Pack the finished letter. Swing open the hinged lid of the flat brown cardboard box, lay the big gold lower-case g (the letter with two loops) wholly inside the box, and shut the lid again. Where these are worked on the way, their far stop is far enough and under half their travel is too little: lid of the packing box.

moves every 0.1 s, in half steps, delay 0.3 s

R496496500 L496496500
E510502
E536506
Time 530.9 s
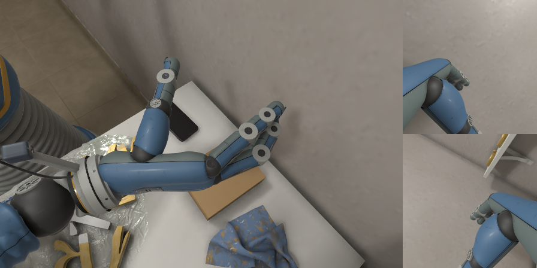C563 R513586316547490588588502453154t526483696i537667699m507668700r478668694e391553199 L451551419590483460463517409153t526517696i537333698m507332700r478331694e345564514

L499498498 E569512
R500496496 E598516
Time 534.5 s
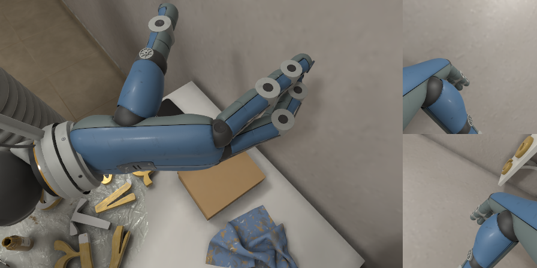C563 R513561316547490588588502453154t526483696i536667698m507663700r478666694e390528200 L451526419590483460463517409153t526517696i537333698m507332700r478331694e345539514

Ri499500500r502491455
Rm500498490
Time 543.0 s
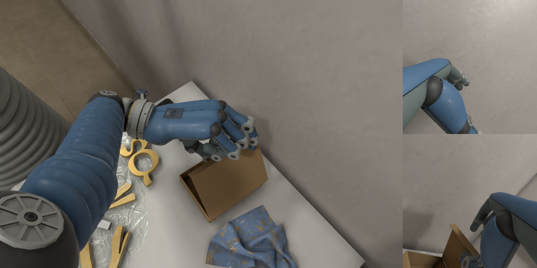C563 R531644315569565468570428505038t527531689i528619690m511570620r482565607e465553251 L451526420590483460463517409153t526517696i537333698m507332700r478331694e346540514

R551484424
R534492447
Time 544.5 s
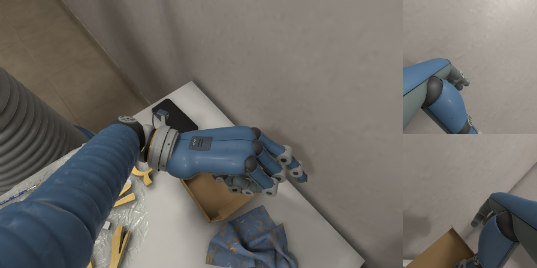C563 R544635294571562467567426504081t527504698i525651700m511570620r482565607e459541238 L451526419590483460463517409153t526517696i537333698m507332700r478331694e345540514

hold
Ri500502499
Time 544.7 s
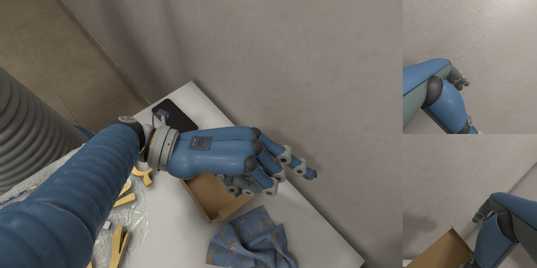C563 R544635294571562467567426504101t526490698i526664698m511570620r482565607e459541238 L451526419590483460463517409153t526517696i537333698m507332700r478331694e345540514

hold
hold
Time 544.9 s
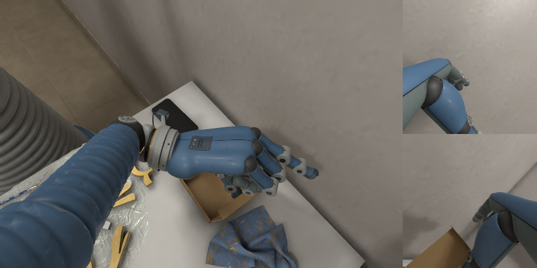C563 R544635294571562467567426504108t527483696i527664698m511570620r482565607e459541238 L451526419590483460463517409153t526517696i537333698m507332700r478331694e345540514

hold
hold
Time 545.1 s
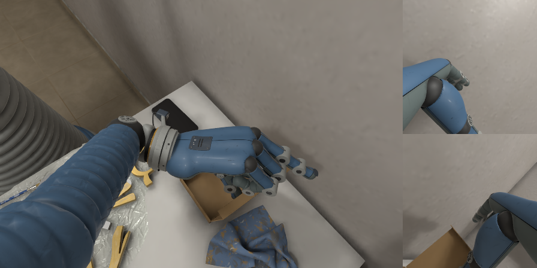C563 R544635294571562467567426504108t527483696i527663699m511570620r482565607e459541238 L451526419590483460463517409153t526517696i537333698m507332700r478331694e345540514

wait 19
R467500517492488504500t500514502i500493501
R437504532486476510500t500519502i500488501
R408508547479464515500
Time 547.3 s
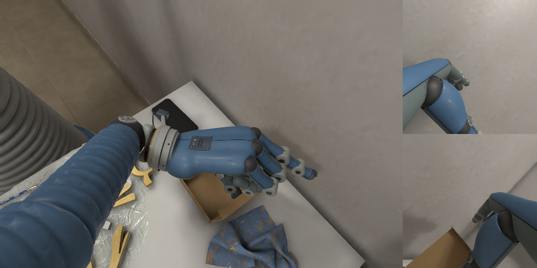C563 R544635294571562467567426504107t526483696i527661699m511570620r482565607e459541238 L451526419590483460463517409153t526517696i537333698m507332700r478331694e345540514

R398510553477458517500t500511500i500497498
R394514552475456519500t500511500i500495499
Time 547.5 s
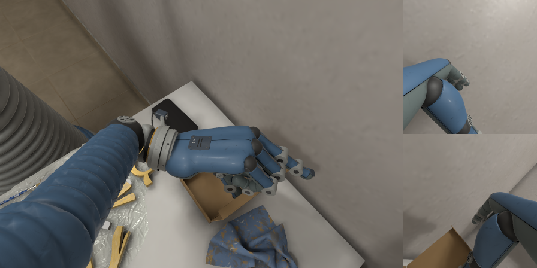C563 R544635295571562467567426505102t527486697i527658700m511570620r482565607e458541238 L451526419590483460463517409153t526517696i537333698m507332700r478331694e345540514

R396518552475456519500t500512500i500491500
R396522550475456521500t500511500i500489500
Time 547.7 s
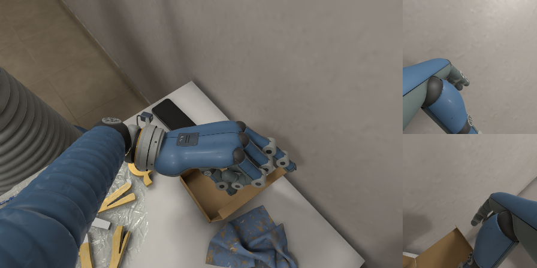C563 R536637299571564470569430517082t527501698i527649701m511570620r482565607e457539236 L451526419590483460462517409153t526517696i537333698m507332700r478331694e345540514

R398524548475456521500t500510500i500490500
R398524548475456521500t500509500i500491500
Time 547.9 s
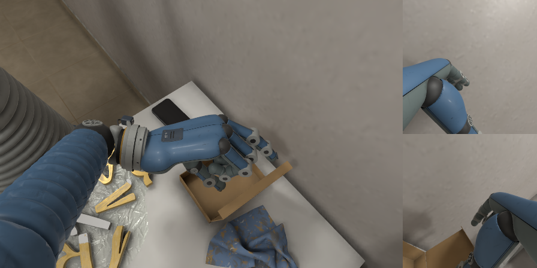C563 R528638303571565474570435530074t527508698i527646700m511570620r482565607e455537234 L451526419590483460463517409153t526517696i537333698m507332700r478331694e345540514

R398526546477454521500t500508500i500490500
R400528547477454521500t500501500i500491500
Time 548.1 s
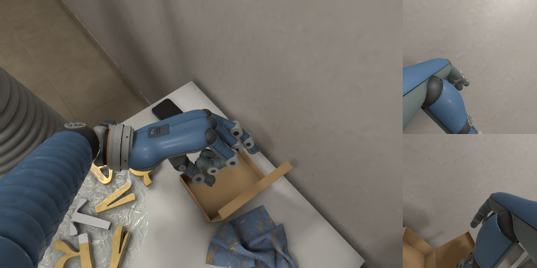C563 R521640307571567477569441541063t527515698i527638700m511570620r482565607e454536232 L451526420590483460463517409153t526517696i537333698m507332700r478331694e345540514

R400530545477454521500t500501500i500496500
R402534543477456521500t500499500
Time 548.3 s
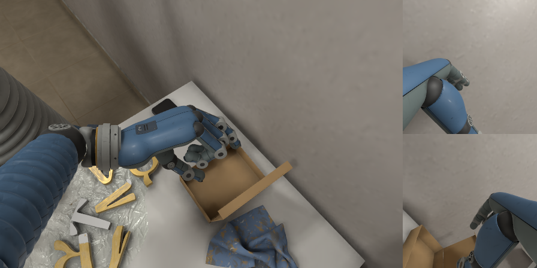C563 R514642311570569480567448553055t527521698i527633700m511570620r482565607e452534230 L451526419590483460462517409153t526517696i537333698m507332700r478331694e345540514

R404534543475456521500t500507499i500494499m500500498r500500498
R407536541475456521500t500502500i500498500m500499500r500499500
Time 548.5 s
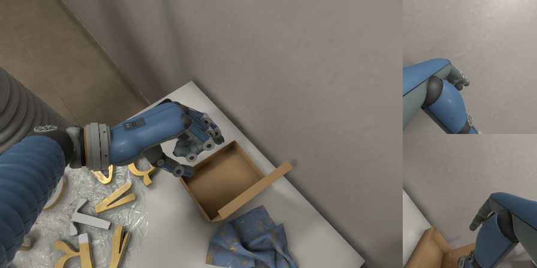C563 R506644314568571484563455563050t527522698i527627700m511570620r482565607e450532228 L451526419590483460462517409153t526517696i537333698m507332700r478331694e345540514

R407538541475454521500t500506499i500494499m500500499r500500499
R407542539477454521500t500499500i500502500m500500501r500500501
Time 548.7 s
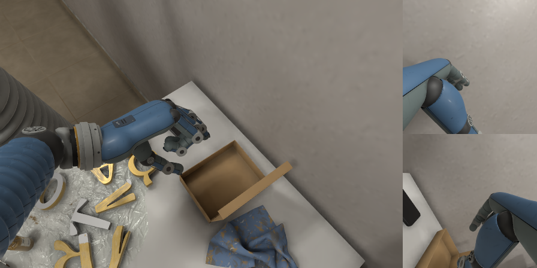C563 R499647318566574487557462573050t527522698i527626700m511570620r482565607e449530227 L451526419590483460463517409153t526517696i537333698m507332700r478331694e345540514

R407544539477454521500
R409546537477456521500
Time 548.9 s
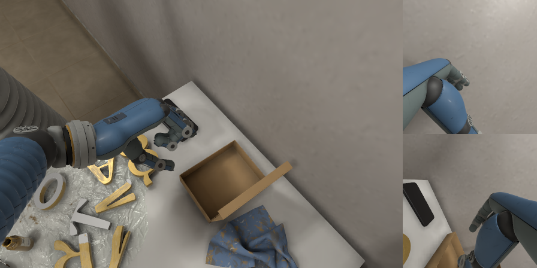C563 R493650321564576488550470581045t527526698i527623700m511570619r482564606e448529226 L451526419590483460463517409153t526517696i537333698m507332700r478331694e345540514

R411548535477456523500
R413550535477456523500
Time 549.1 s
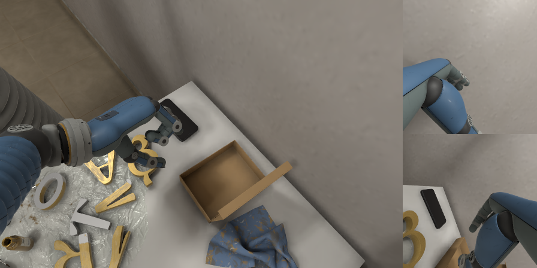C563 R486654324561579491542478588044t527527698i527623700m511570619r482564606e447529225 L451526420590483460463517409153t526517696i537333698m507332700r478331694e345540514

R417548533477458521500
R437536526483468515500
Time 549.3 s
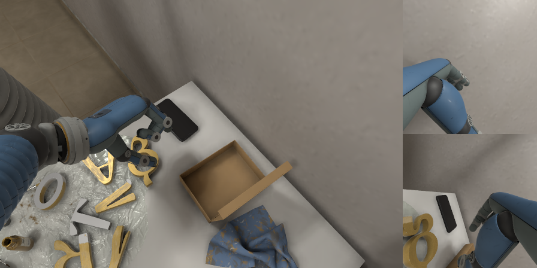C563 R481657326559580492535484592046t527525698i527624700m511570619r482564606e447529225 L451526419590483460463517409153t526517696i537333698m507332700r478331694e346540514

R459520517492480510500
hold
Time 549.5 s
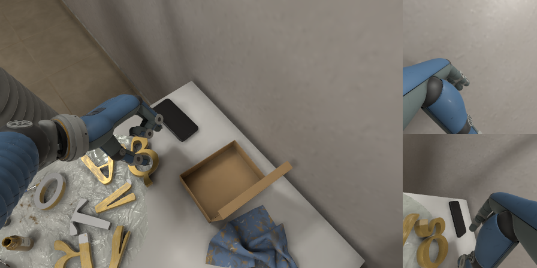C563 R474661328555583493525492596046t527525698i527625700m511570619r482564606e448529226 L451526419590483460463517409153t526517696i537333698m507332700r478331694e346540514

hold
hold
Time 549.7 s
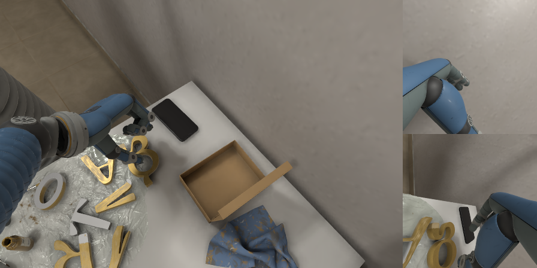C563 R467665331552585493514500599046t527525698i527625700m511570619r482564606e449530227 L451526420590483460463517409153t526517696i537333698m507332700r478331694e346540514

hold
hold
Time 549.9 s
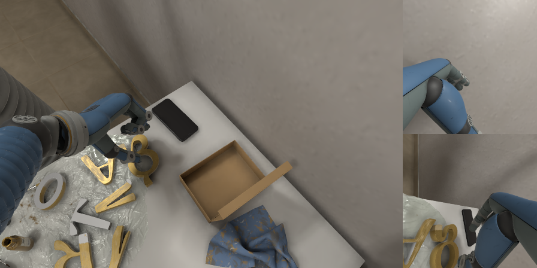C563 R466666332551586494512500599046t527525698i527625700m511570619r482564606e449531227 L451526420590483460463517409153t526517696i537333698m507332700r478331694e346540514

R498496500
R496504506500492500500
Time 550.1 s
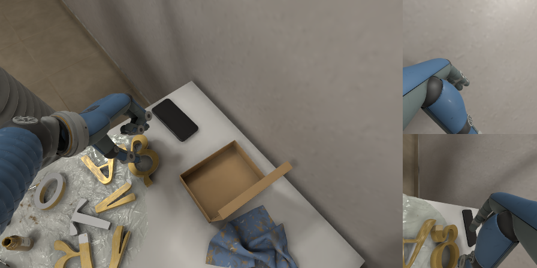C563 R466666332550586494511500599046t527525698i527625700m511570619r482564606e449531227 L451526419590483460463517409153t526517696i537333698m507332700r478331694e346540514

R489516520500480502500
R487534528500474502500
R487550526500476502500
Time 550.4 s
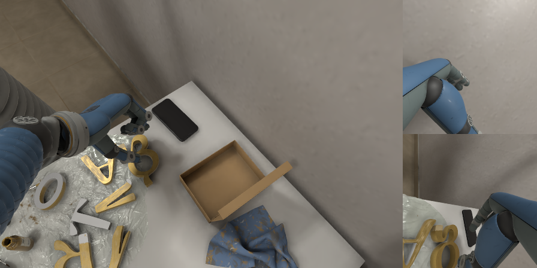C563 R466666332550586494511500599046t527525698i527625700m511570619r482564606e449530227 L451526419590483460463517409153t526517696i537333698m507332700r478331694e346540514

R491558518e521542527
R494560510500492500500e521544527
